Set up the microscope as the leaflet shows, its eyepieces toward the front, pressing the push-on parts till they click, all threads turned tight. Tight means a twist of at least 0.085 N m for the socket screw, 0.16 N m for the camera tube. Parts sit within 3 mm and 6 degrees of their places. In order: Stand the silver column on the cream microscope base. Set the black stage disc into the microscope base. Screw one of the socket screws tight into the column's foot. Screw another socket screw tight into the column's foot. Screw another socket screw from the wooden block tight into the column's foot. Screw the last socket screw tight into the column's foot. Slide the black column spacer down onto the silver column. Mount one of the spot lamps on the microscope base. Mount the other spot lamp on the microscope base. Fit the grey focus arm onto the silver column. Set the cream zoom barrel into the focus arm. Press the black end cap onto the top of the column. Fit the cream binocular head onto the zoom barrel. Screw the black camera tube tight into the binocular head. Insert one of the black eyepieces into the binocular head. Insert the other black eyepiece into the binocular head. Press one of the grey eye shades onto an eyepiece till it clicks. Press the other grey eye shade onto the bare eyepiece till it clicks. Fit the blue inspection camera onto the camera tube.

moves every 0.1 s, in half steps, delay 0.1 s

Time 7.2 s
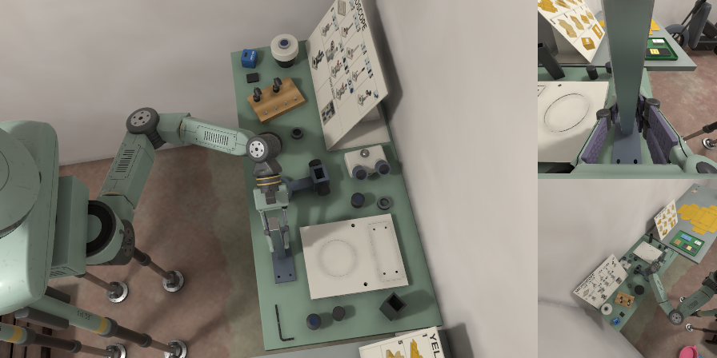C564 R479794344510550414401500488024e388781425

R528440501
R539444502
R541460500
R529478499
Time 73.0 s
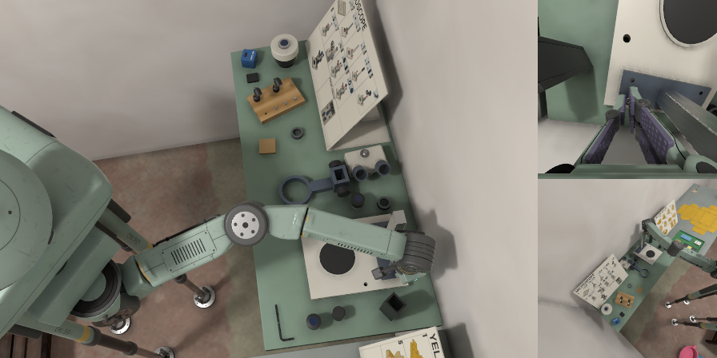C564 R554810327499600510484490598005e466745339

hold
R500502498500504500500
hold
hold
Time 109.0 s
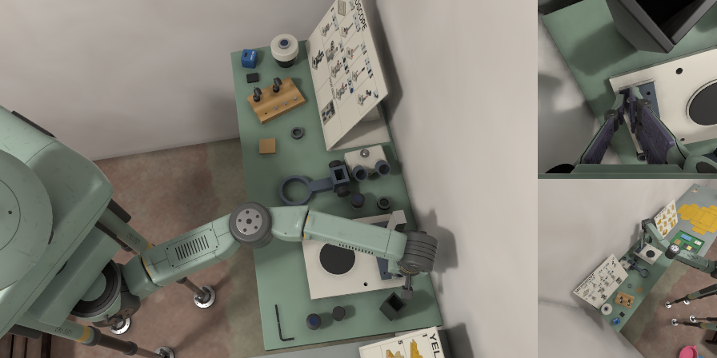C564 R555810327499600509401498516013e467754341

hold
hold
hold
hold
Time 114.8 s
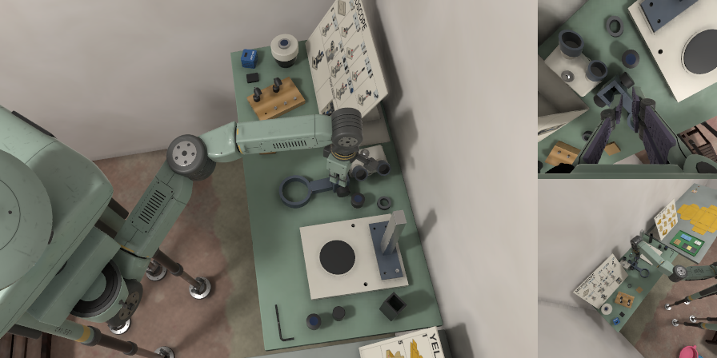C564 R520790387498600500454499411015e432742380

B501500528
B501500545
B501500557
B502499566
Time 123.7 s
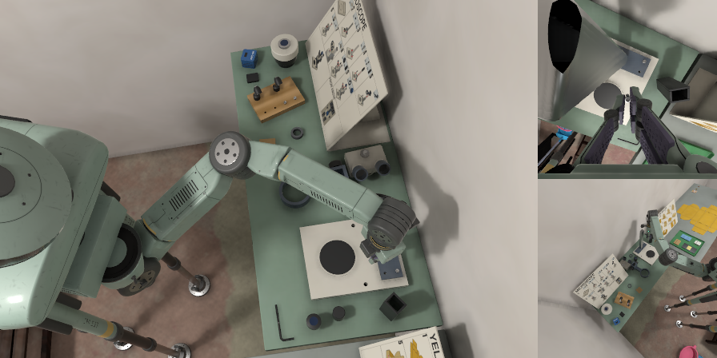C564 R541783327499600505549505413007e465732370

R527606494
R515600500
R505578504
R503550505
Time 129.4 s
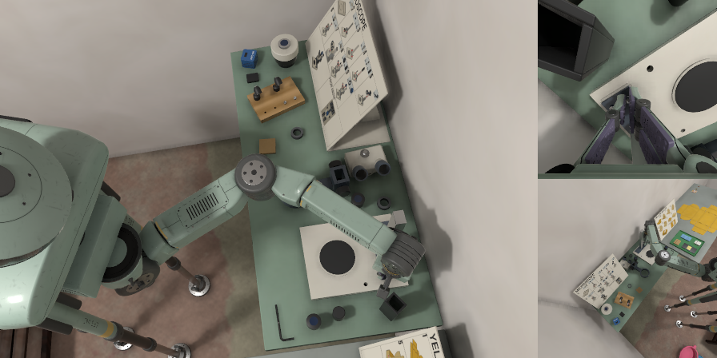C564 R547810326499600509421494561005e471749369

R499500497498612512500
R499500497498614512500
R499500497498614512500
R498502499499614510500
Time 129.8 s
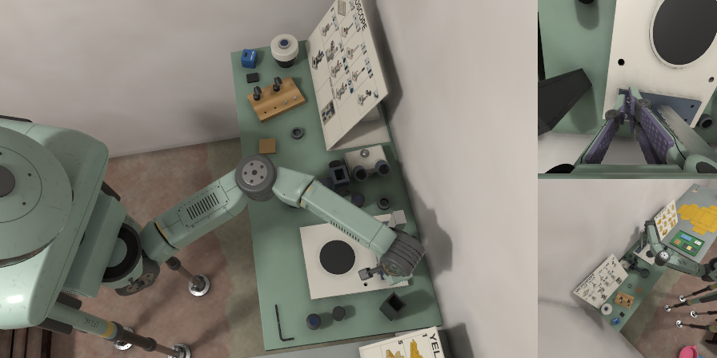C564 R546810326499600509490491599005e471751369

R498502499499606510510
R498502499500570506500
R499502497499528504500
hold
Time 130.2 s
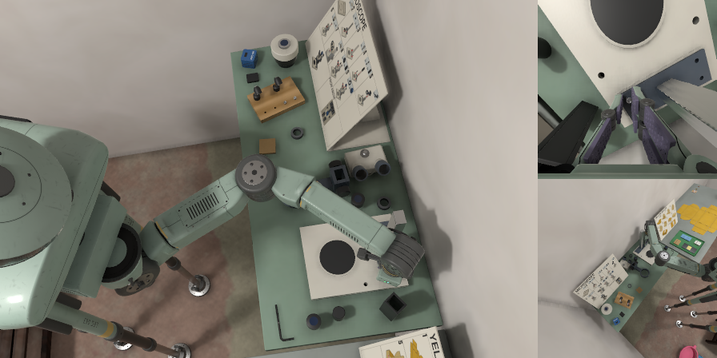C564 R546810325499600509540492591016e471751369

hold
hold
hold
R502500501501458496500
R502498501502418492500
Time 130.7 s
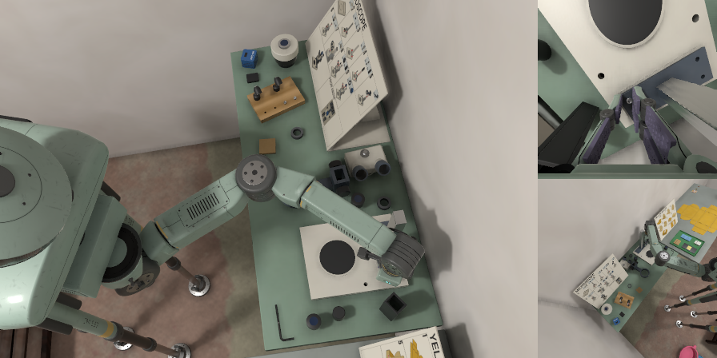C564 R546810326499600509531492595016e471751369

R502498501501396490500
R501500503501396490500
R501500503501394490500
R501500503501394490500e503502499
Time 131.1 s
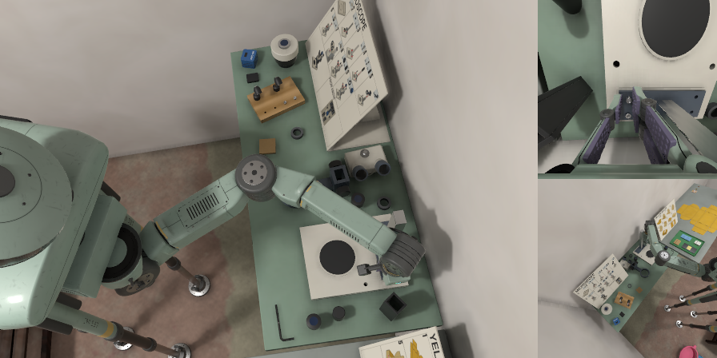C564 R546810326499600509458491590016e471750369

R502500501501394490500
R501500503501394490500
R501500503501396490500
R499500502501396490500
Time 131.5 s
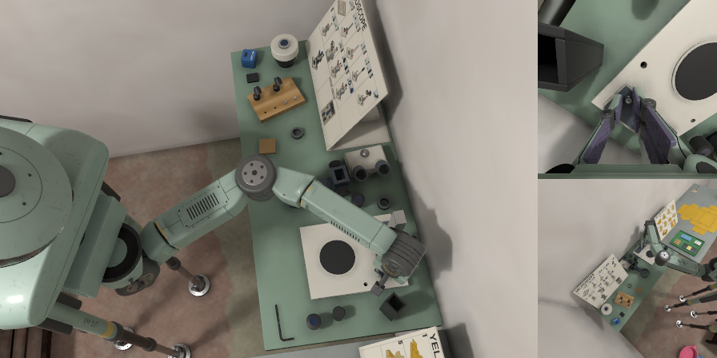C564 R547810326499600509411495546016e471750369

R499500502500396492500
R499500502500396492500
R499500502501394490500
R499500502501396490500
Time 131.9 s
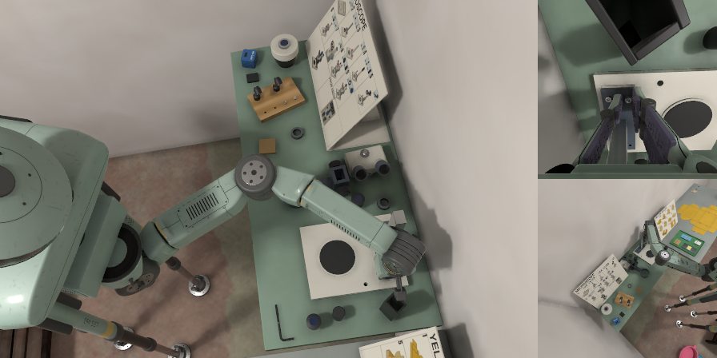C564 R547810326498600509403501474016e470748368

R497498501501394490500
R497500501501396490500
R498500499501394490500
R498500499500402492500
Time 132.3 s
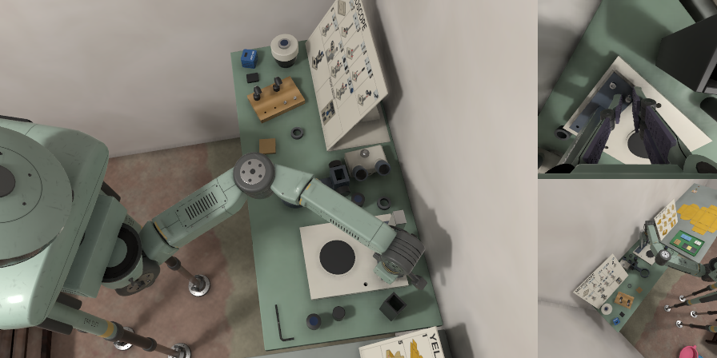C564 R546810327499600509456508411016e470747369

R498500499502436494500
R500500500
R500500500500496500500
R500500500500500500491
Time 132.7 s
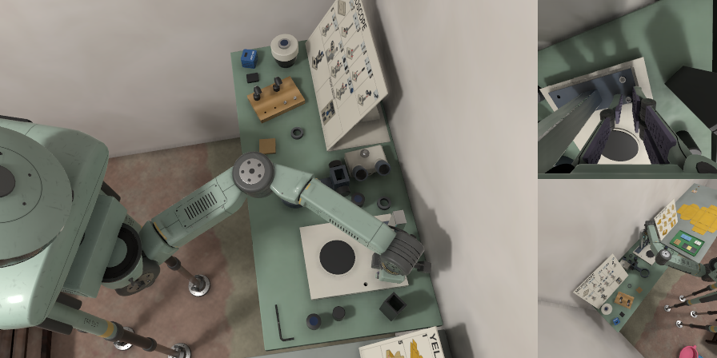C564 R546810327499600510483509402016e470746369

R500500500
hold
hold
hold
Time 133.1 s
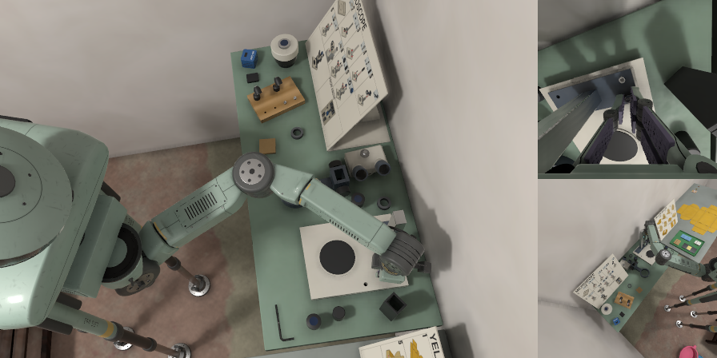C564 R546810327499600510483509402007e470746368

hold
R497500501499508502500
R500500500499542504497
R500500500500580508500
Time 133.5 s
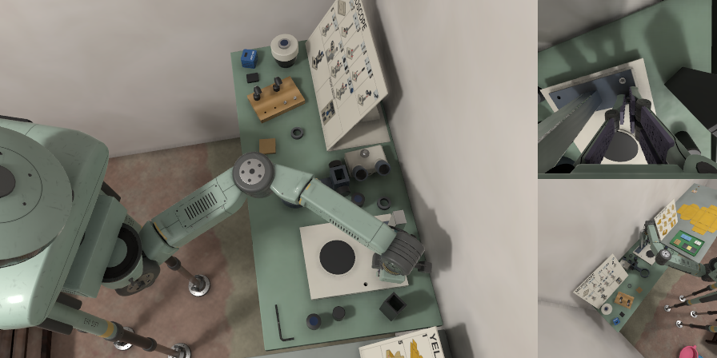C564 R546810327499600509472508404006e470746369

R500500500499602510500
R500500500501604511500
R500502500499602510500
R500502500499604510500
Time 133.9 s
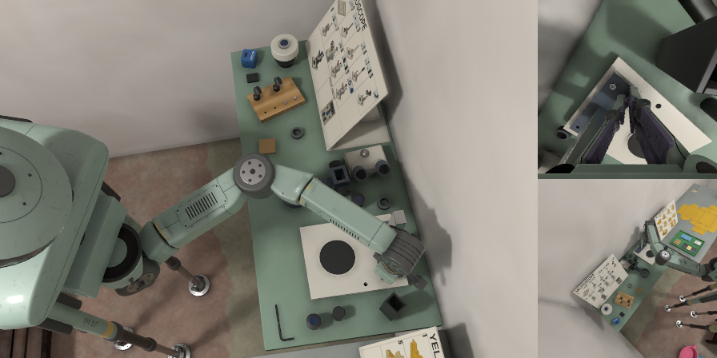C564 R547809327499600509415504447005e470748369

R501502498499606510500
R501502498501604511500
R501502498501604511500
R499502497499604510500
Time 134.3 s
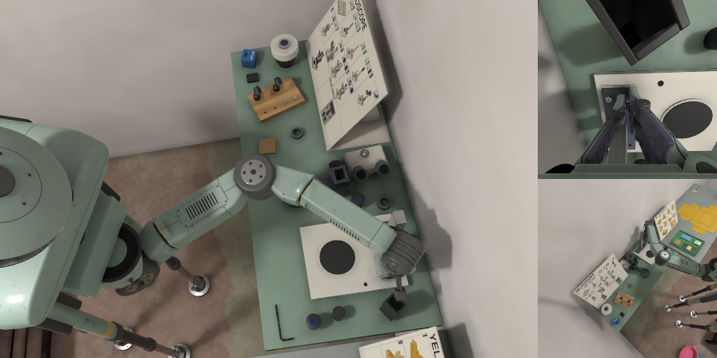C564 R547810326499600509400498510004e471749368

R499502497499606510500
R498502499498606512500
R498502499498604512500
R498502499499604510500
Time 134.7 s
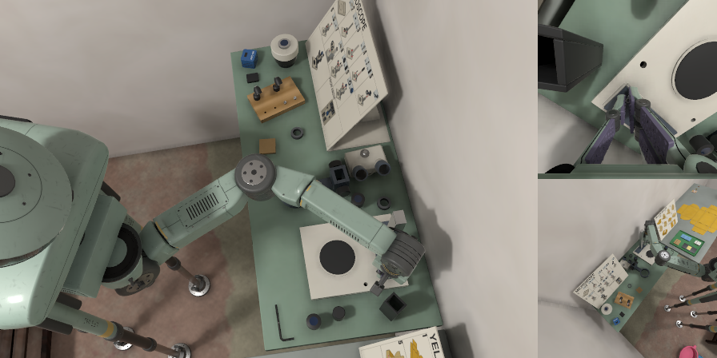C564 R547810326499600509435492575004e471750369

R498502499499602510500
R498502499499606510500
R498502499498604512500
R498502499499600510510
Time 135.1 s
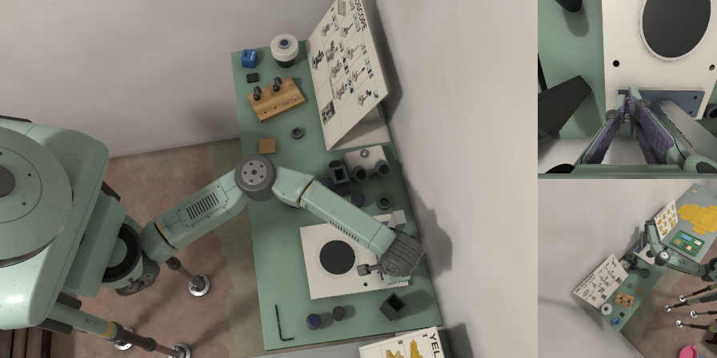C564 R546810326499600509513491599004e471751369

R498502499500562506500
R501502498501524504500
hold
R501498498500500500500
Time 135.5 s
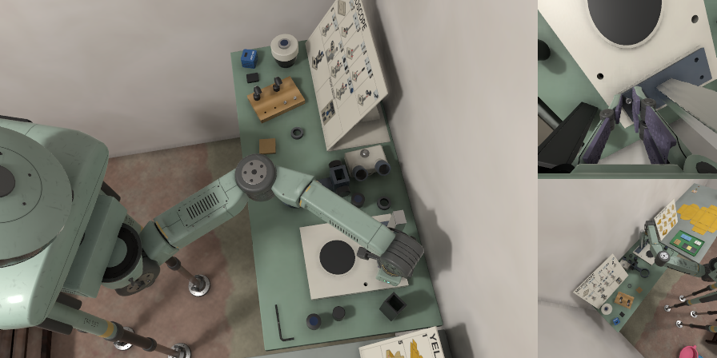C564 R546810326499600509540492591016e471751368

hold
hold
hold
R502500501501458496500
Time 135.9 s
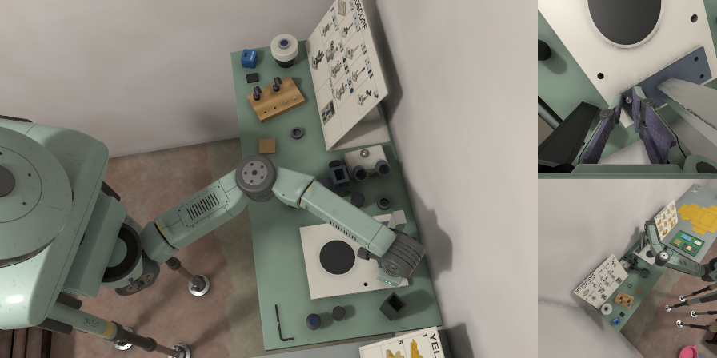C564 R546810326499600509540492591016e471751369

R502500501500418492500
R502500501501396490500
R501500503501396490500
R501500503501396490500
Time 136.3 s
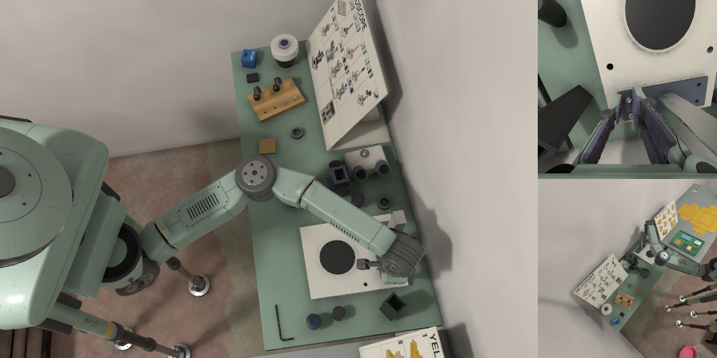C564 R546810326499600510486490598016e471750368

R501500503501394490500e499504502
R502500501501396490500
R502502501501396490500
R499500502501396490500
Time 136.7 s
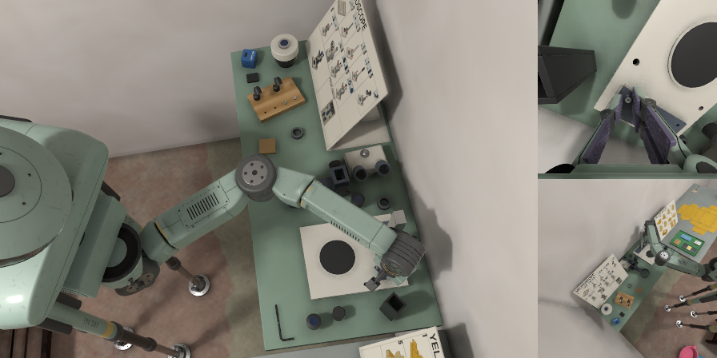C564 R547810326499600510416494555016e471750368

R499500502500396492500
R499500502501394490500
R499500502501396490500
R499498502501396490500
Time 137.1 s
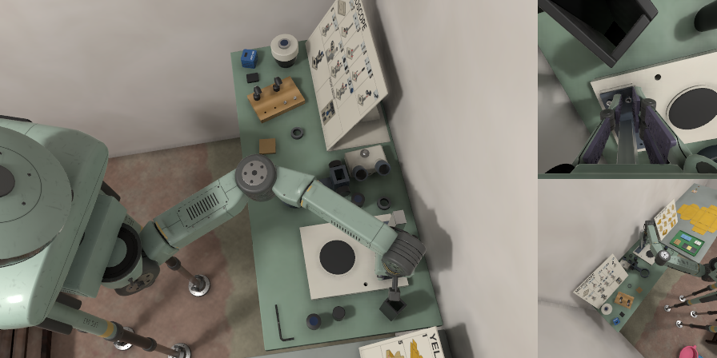C564 R547810326499600510401500484016e471749369

R499500502501396490500
R497500501501396490500
R497500501501396490500
R498500499501396490500
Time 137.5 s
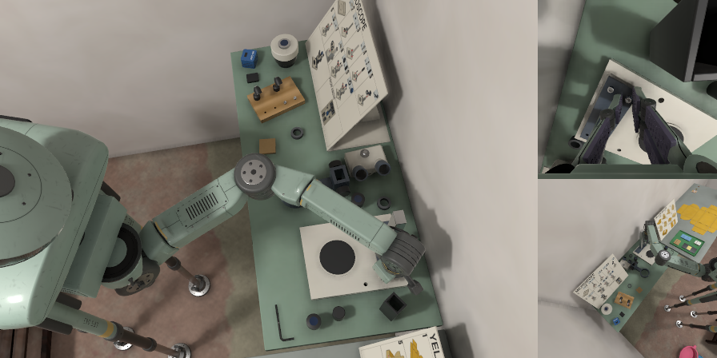C564 R546810327499600510438507422016e470748369

R498500499500400492500
R498500499500436494500
R500500500501474498500
R500500500
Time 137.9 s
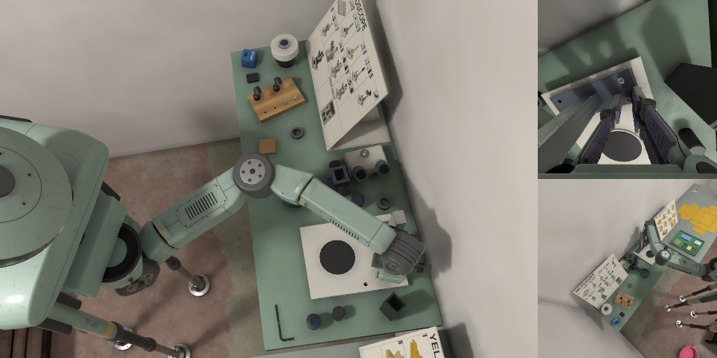C564 R546810327499600509480509402016e470747369

R500500500500500500491
hold
hold
hold
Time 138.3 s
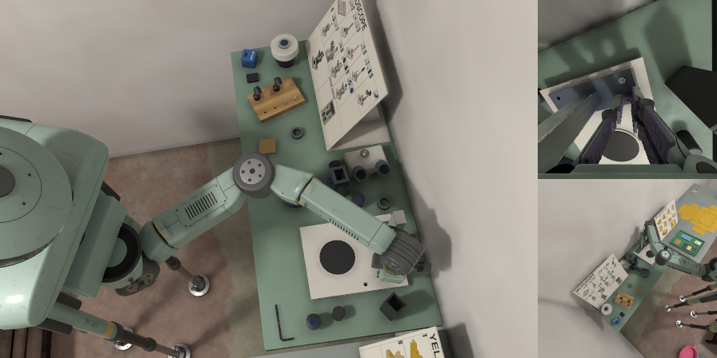C564 R546810326499600509481509402008e470747369

R499500502499508502500
R500500500501542504500
R500500500500580508497
R500500500499600510500
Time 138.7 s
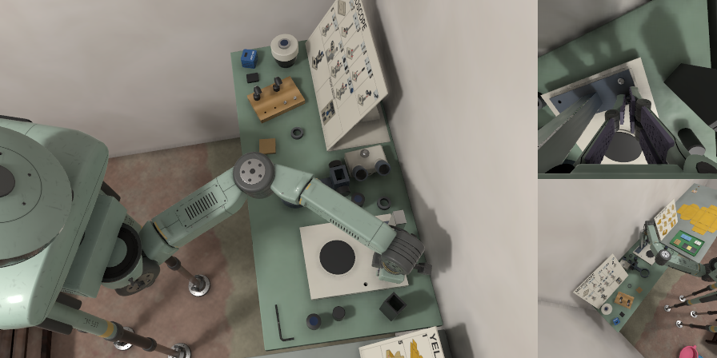C564 R546810327499600509462508408006e470747369

R500500500499604510500
R500500500499604510500
R500502500499604510500
R500502500499604510500
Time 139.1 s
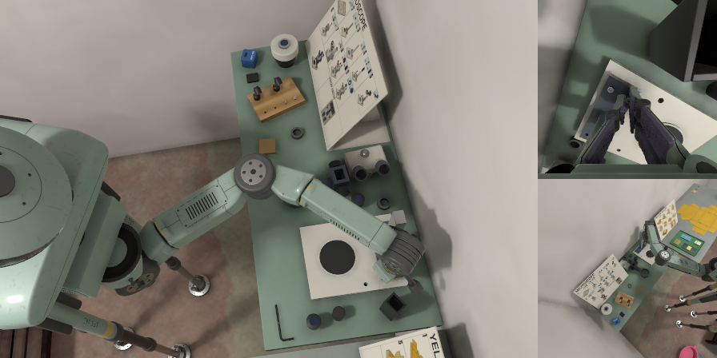C564 R547810327499600509410503457005e470749369

R500502500499604510500
R501502498501606511500
R501502498501606511500
R500502500499604510500
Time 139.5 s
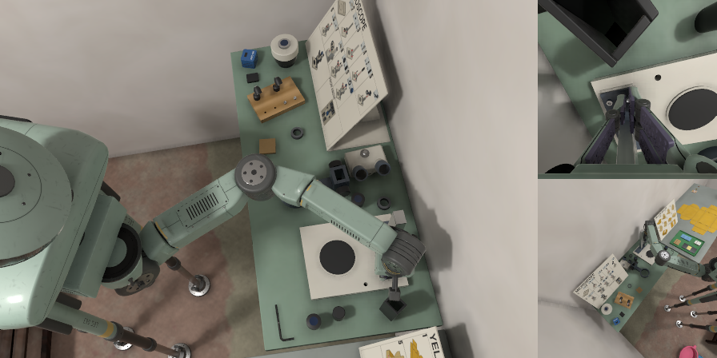C564 R547810326499600510404496529004e471749368

R500502500499604510500
R498502499499604510500
R498502499499606510500
R498502499499606510500
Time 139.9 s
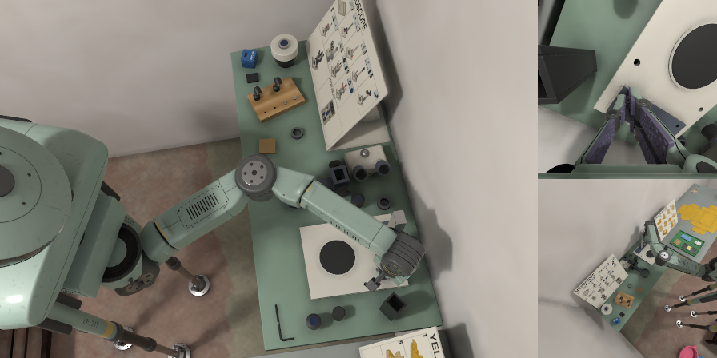C564 R546810326499600509450491586004e471750369

R498502499499602510500
R498502499498604512500
R498502499498598512510
R500502500500564508500
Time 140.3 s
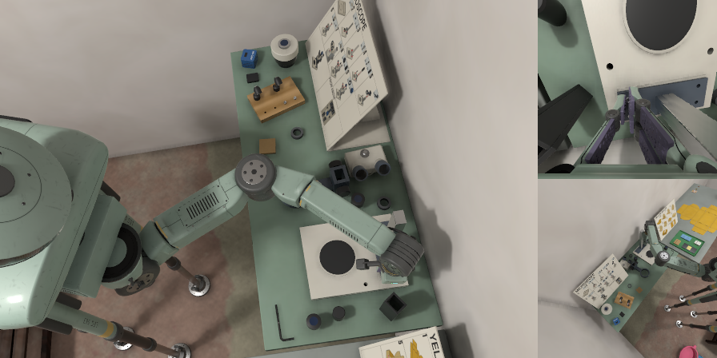C564 R546810326499600509521491597004e471751369

R500502500501526503500
R501500498
hold
hold
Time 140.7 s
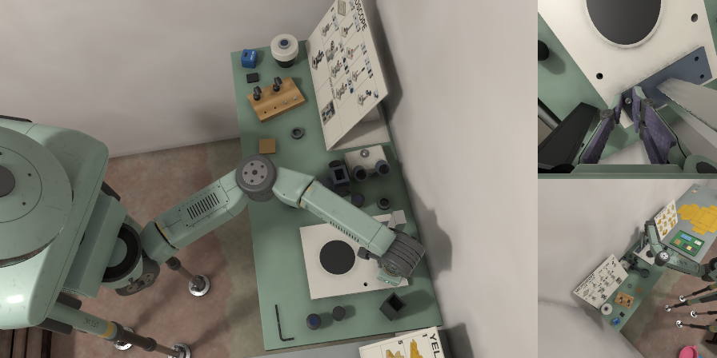C564 R546810326499600510540492591016e471751369

hold
R500500500499458496500
R500500500500416492500
R502500501501394490500
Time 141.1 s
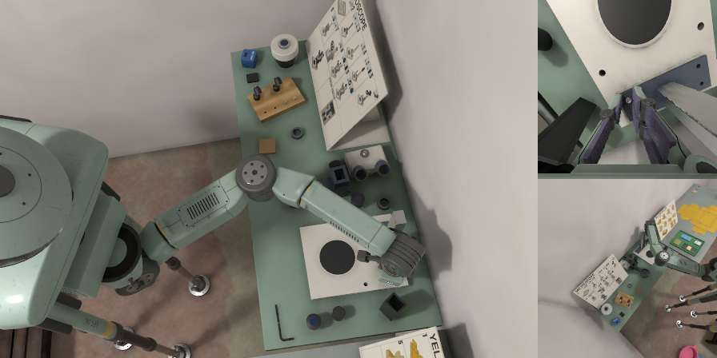C564 R546810326499600509503491600016e471751369

R503500499501392490500
R502500501501392490500
R501500503500394492500
R501500503501392490500
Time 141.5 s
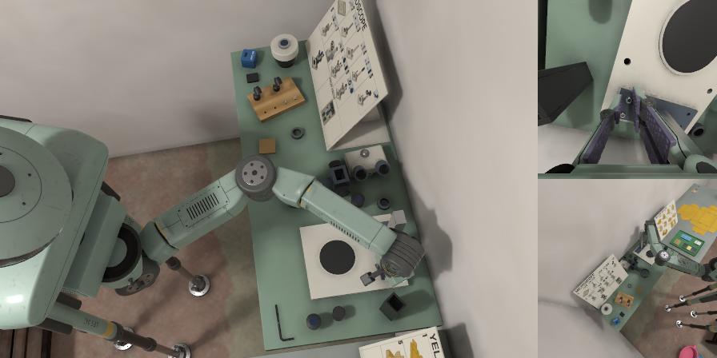C564 R547810326499600509433492574016e471750368

R499500502501394490500e499502502
R499500502501392490500
R499500502501392490500
R499500502501394490500
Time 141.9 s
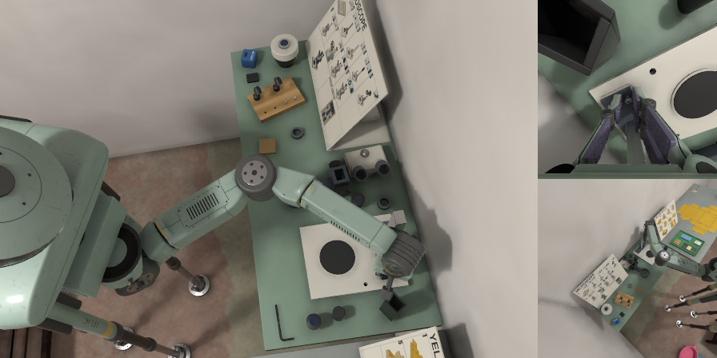C564 R547810326499600509400498506016e471750369

R499500502501392490500
R499500502501394490500
R499500502501392490500
R497498501501392490500
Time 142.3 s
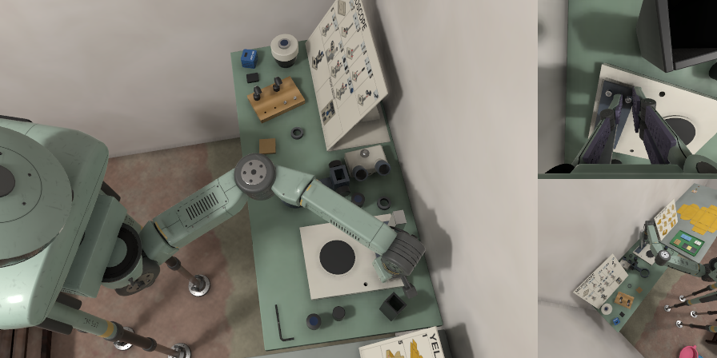C564 R546810327499600509424505436016e470748369

R497498501501394490500
R498500499501392490500
R498502499501392490500
R498500499501394490500
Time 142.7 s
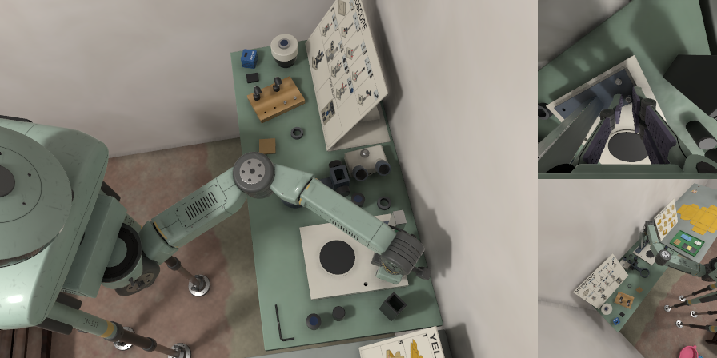C564 R546810327499600509490509401016e470747369

R498500499501392490500
R500500500501392490500
R499500497500400492500
R499500497502434494500
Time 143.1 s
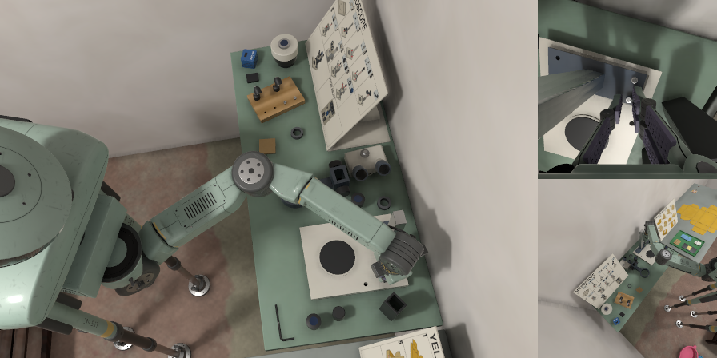C564 R546810326499600509559508419016e470745368

R500500500501474498500
hold
R499500502500500500491
R500500500
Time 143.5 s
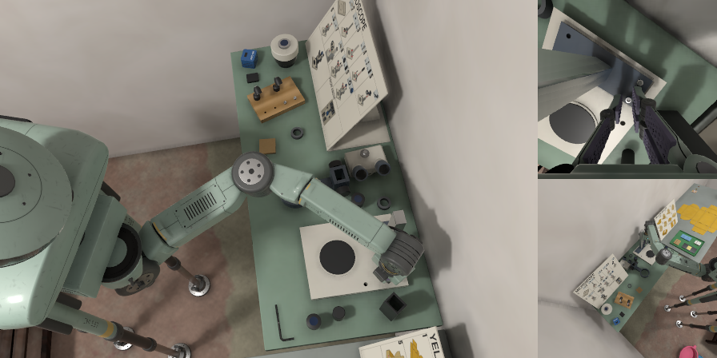C564 R546810327499600510563508423015e470744368

hold
hold
hold
hold
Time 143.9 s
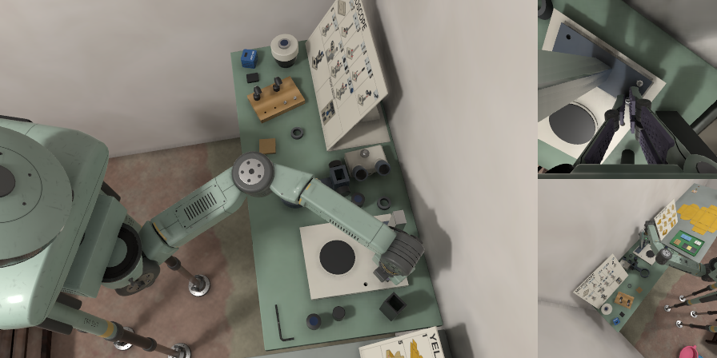C564 R546810327499600510563508423006e470744368

R498500499499508502497
R498500499499544504500
R498500499500582508500
R500500500499604510500
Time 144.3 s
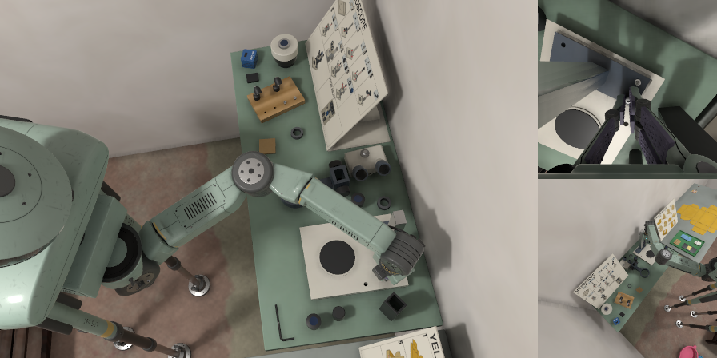C564 R546810327499600510530509405005e470745369

R500500500498610512500
R500500500498612512500
R500500500499612510500
R500500500499608510500
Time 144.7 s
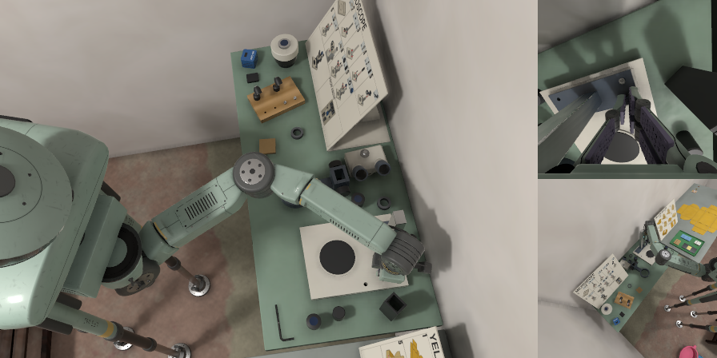C564 R546810327500600509453508412004e470747369

R500500500499606510500
R500500500500608513500
R501500498500610513500
R501500498501608511500
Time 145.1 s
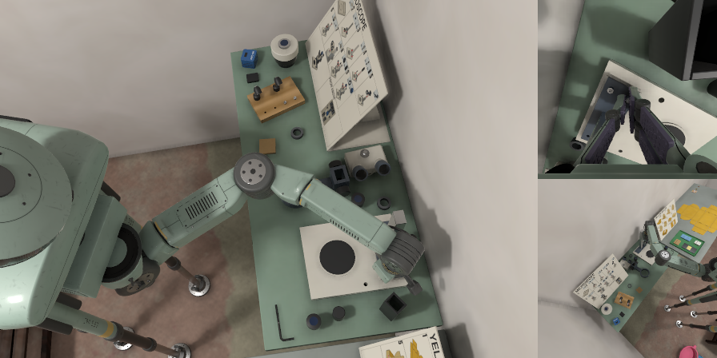C564 R547810326499600509405502469004e470748369

R501500498499610510500
R501500498499610510500
R501500498501610511500
R501500498501608511500
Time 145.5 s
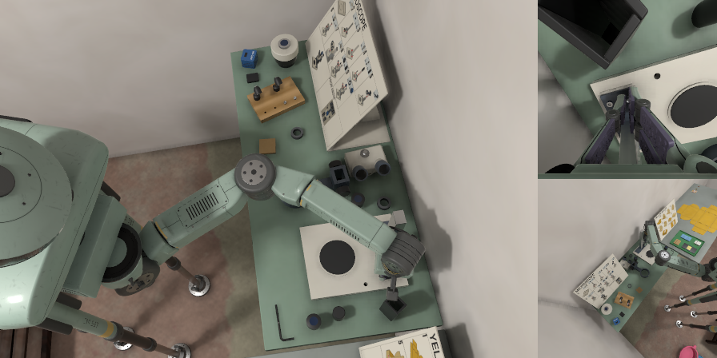C564 R547810326499600509407496536004e471749369

R499500497499608510500
R498500499498608512500
R498500499498610512500
R498500499499608510500
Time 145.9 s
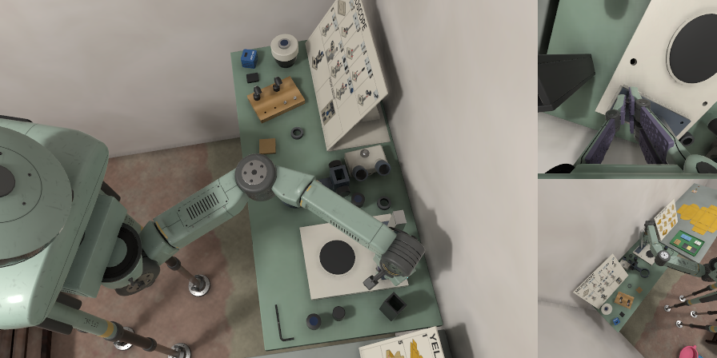C564 R546810326499600509459491591004e471750369

R498502499499606510500
R498500499501608511500
R498500499501604511510
R500500500500568508500
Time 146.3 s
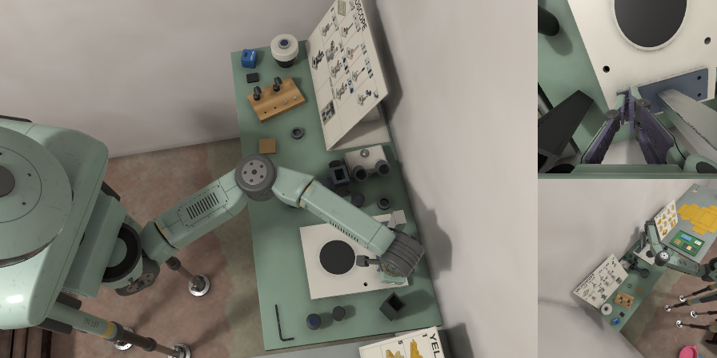C564 R546810326500600510539491592007e470751369

hold
R501502498
hold
hold
